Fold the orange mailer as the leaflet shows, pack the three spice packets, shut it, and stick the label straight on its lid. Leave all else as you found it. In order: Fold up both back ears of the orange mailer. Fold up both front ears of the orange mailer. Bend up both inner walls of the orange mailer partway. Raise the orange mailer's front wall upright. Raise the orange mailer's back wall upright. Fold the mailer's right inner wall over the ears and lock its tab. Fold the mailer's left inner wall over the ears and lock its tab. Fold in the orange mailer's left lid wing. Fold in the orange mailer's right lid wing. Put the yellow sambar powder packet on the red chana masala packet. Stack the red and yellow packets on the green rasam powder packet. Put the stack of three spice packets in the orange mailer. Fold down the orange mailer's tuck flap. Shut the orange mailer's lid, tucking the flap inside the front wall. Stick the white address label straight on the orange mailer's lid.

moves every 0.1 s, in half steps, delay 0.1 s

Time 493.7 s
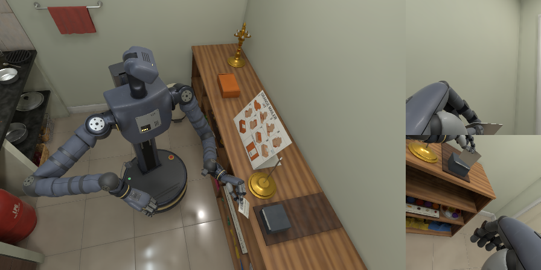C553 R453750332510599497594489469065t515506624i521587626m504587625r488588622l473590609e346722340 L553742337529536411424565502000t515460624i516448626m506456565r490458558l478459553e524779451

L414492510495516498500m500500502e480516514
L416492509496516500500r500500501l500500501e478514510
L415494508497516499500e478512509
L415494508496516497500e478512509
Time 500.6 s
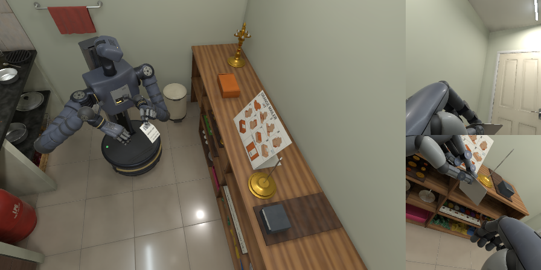C553 R402750428511599498598489486065t515506624i521587626m504587625r488588622l473590609e307749414 L433736445508525404429569512000t516460624i517449626m506456567r490458560l478459554e440810528

B433499515
B436499514
B440499513
B444499512
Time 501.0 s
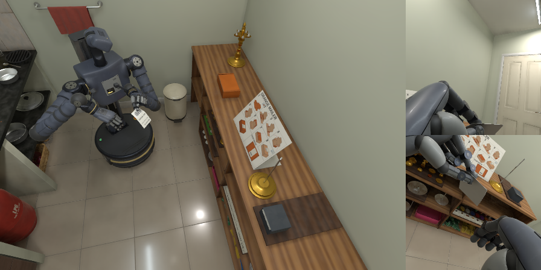C553 R385750453511599499599489491065t515506624i521587626m504587625r488588622l473590609e293749431 L415736471513525404428569508000t516460624i517449626m506456567r490458560l478459554e420810552

B449499511
B453499509
B458499508
B464499507
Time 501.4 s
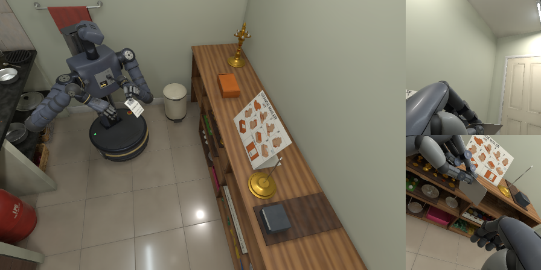C553 R374750467511599499599489494065t515506624i521587626m504587625r488588622l473590609e282749444 L404736486516525405428569506000t516460624i517449626m506456567r490458560l478459554e405810568

B471500505
B476500503
B482500504
B489500504
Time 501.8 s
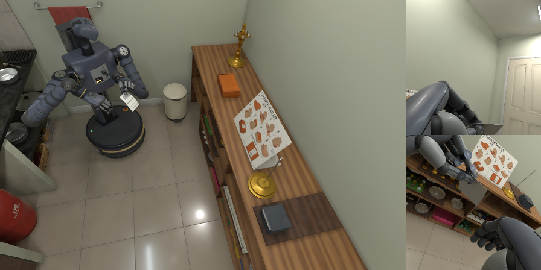C553 R366750476511599499599489495065t515506624i521587626m504587625r488588622l473590609e276749451 L396736496518525405428569505000t516460624i517449626m506456567r490458560l478459554e397810577

hold
B503500505
B510500512
B518500521
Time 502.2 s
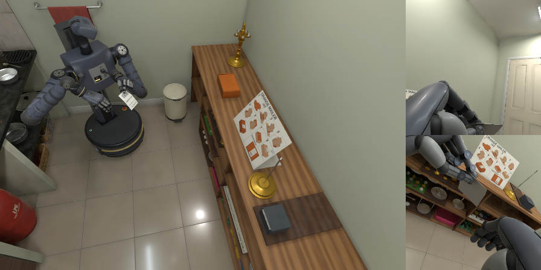C553 R367750477511599500599489496065t515506624i521587626m504587625r488588622l473590609e278749450 L396736497518525405428569504000t516460624i517449626m506456567r490458560l478459554e398810577

R504502500 L504502500 B527500529
B535501537
L504502500 B541501545
R504500500 B547502550
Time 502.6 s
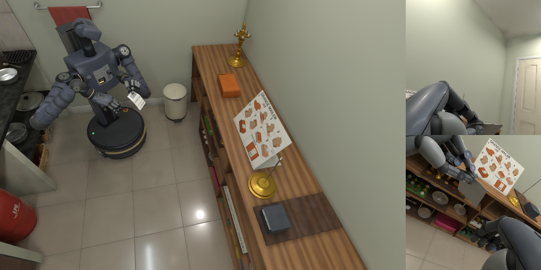C553 R387750475511599501599489505065t515506624i521587626m504587625r488588622l473590609e303749439 L414736497527525407428569498000t516460624i517449626m506456567r490458560l478459554e410810578

B553503555
R503500501 B559503561
L504502500 B563504564
B567504568
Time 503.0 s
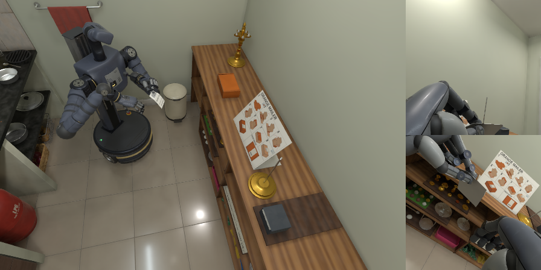C553 R424750475511599502597489521065t515506624i521587626m504587625r488588622l473590609e350749426 L447736502542525413429569486000t516460624i517449626m506456567r490458560l478459554e430810581

R502500504 B569505571
L502500504 B571505572
B572505573
B572505571
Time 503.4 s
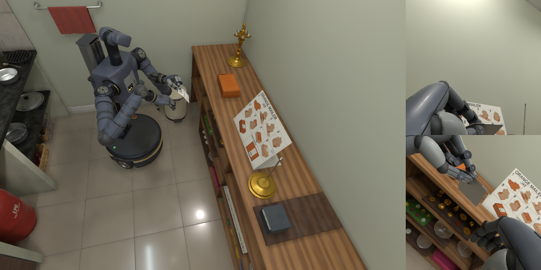C553 R470750485510599505590489542065t515506624i521587626m504587625r488588622l473590609e409749421 L487736517560525424434569471000t516460624i517449626m506456567r490458560l478459554e454810591

B570505571
B568505568
B565505565
B562504561
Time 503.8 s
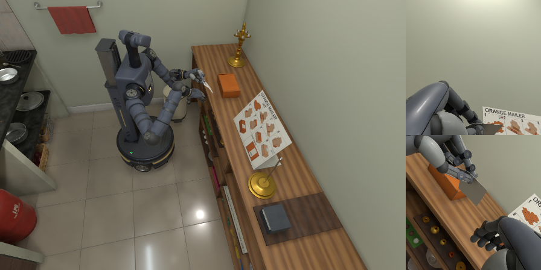C553 R513751505508599507579489560065t515506624i521587626m504587625r488588622l473590609e467749429 L523736540575525438441569457000t516460624i517449626m506456567r490458560l478459554e474810604

B557504556
L497498499 B552503551
B546503544
R497498499 L497498499 B539502537
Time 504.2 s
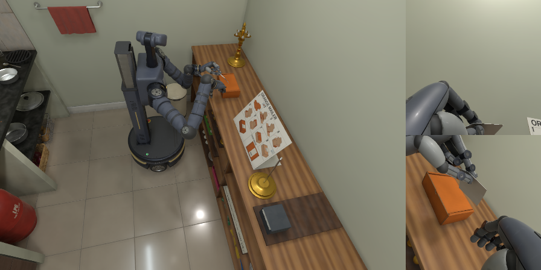C553 R547751529507599508567489574065t515506624i521587626m504587625r488588622l473590609e509749443 L550736565585525453450569447000t516460624i517449626m506456567r490458560l478459554e488810617

B532502531
B524502523
B516501515
R496498495 L496498497 B508501507
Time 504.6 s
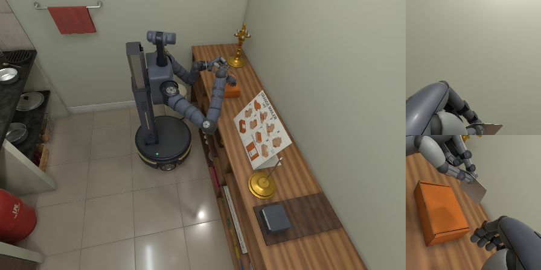C553 R559751541506599508561490579065t515507624i521587626m504587625r488588622l473590609e528749452 L560736576588525460454569444000t516460624i517449626m506456567r490458560l478459554e494810624

hold
hold
hold
hold
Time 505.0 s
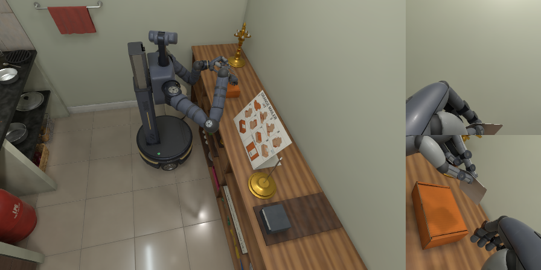C553 R559750541507599509561489579065t515506624i521587626m504587625r488588622l473590609e528749452 L560736576588525460455569444000t516460624i517449626m506456567r490458560l478459554e495810624

hold
hold
hold
hold
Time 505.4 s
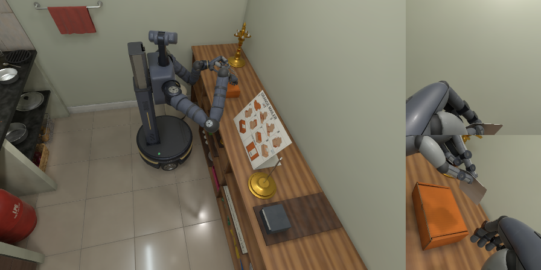C553 R560750541507599509560489579065t515506624i521587626m504587625r488588622l473590609e529749452 L560736577588525460455569443000t516460624i517449626m506456567r490458560l478459554e495810624

R516512515494486501500t500498500i500502500m500502500r500502500l500502499 L506518513500512500500e486504549 B500500500
R532526529487472502500 L511538523500524500500e466512587
R539532539484466503500i500502500 L515548531500528500500e452514594
R538530537484464503500 L514546529500528500500
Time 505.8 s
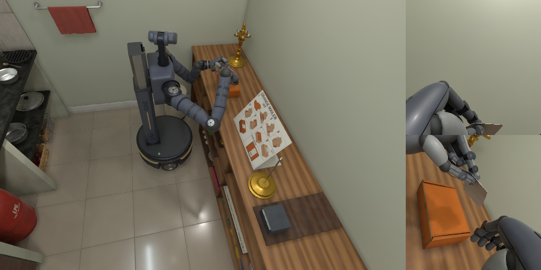C553 R564754545505600503549495587068t515505624i521588626m504589625r488590622l473589609e534751459 L562741580583525451449569449000t516460624i517449626m506456567r490458560l478459554e489812638

R536528534484464503500 L512544525500528500500
R536530534486466502500 L512546525500528500500
R537530535486466502500 L514546529500528500500
R534530535486466502500 L513544527500528500500
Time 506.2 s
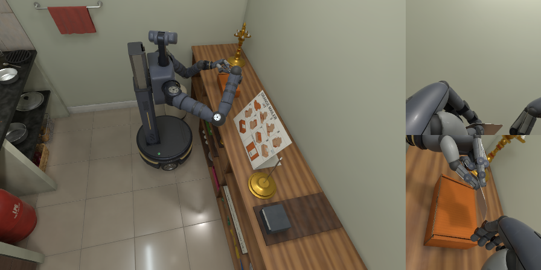C553 R572761552502600493525507597069t515505624i521589626m504589625r488590622l473588609e542752471 L564751585571526435439569461000t516460624i517449626m506456567r490458560l478459554e478811655

R533528533486468502500 L511536523500524500500
R529526528487472502500 L509530518500520500500
R517516516492482502500 L505516511500512500500
hold
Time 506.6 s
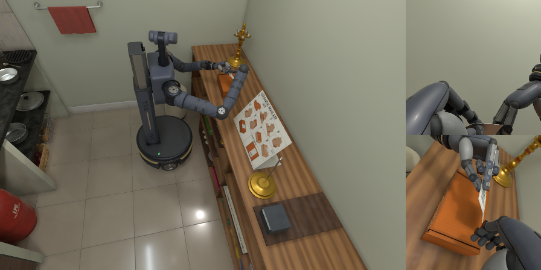C553 R579767558503599483502517599069t515505624i521589626m504589625r488590622l473588609e546752482 L566759589560526424433569471000t516460624i517449626m506456567r490458560l478459554e472807666

R500498500
hold
L500502500
R500500500 L507512501504496500500
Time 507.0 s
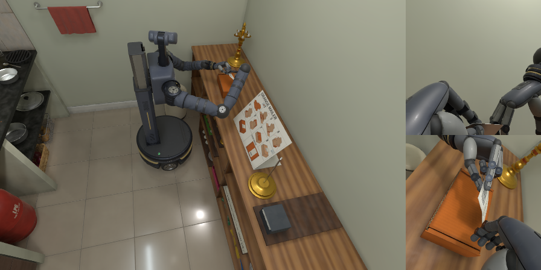C553 R579767558503598483501517598069t515505624i521589626m504589625r488590622l473588609e546752483 L566759589559526424433569472000t516460624i517449626m506456567r490458560l478459554e472806666

L514522502507492501500
L512520501505494502500
L500514500
L483522497
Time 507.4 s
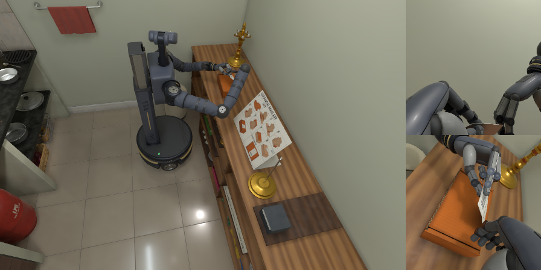C553 R579767558503598483502517598069t515505624i521589626m504589625r488590622l473588609e546752482 L568763589562529427434569472000t516460624i517449626m506456567r490458560l478459554e472808665

R500500504 L469536495
R500502529 L469540495
R501506557 L477536498
R499508572 L486532498e471514496
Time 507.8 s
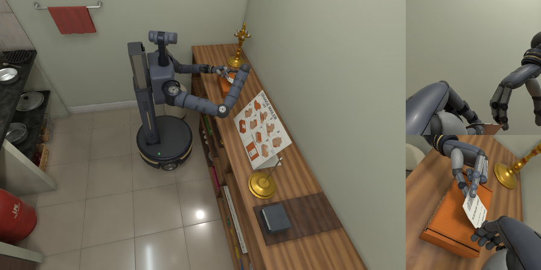C553 R579767562503598483502517599069t515505624i521589626m504589625r488590622l473588609e548752487 L562770588562529427434569472000t516460624i517449626m506456567r490458560l478459554e463813663

R499510572 L490528498
R499518563 L495524498
R499528554 L496518500
R500540531 L497510499
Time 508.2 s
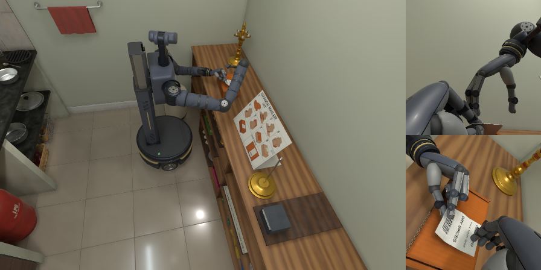C553 R579770577503598482501518598069t515505624i521589626m504589625r488590622l473588609e550752498 L561775588562529427434569472000t516460624i517449626m506456567r490458560l478459554e459816662

R501542511
R499536498e498512486
R499524498e497508490
R499512498
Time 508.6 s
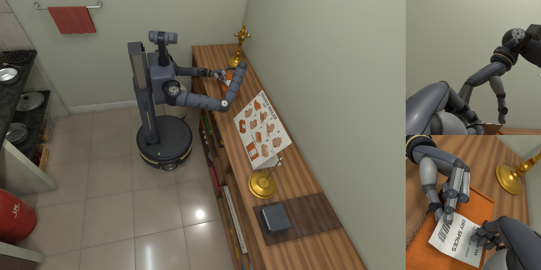C553 R579778580503598483502517599069t515505624i521589626m504589625r488590622l473588609e549755498 L560776588562529427434569472000t516460624i517449626m506456567r490458560l478459554e459816662

R500514500
R502514499i501501500
hold
Ri501502500
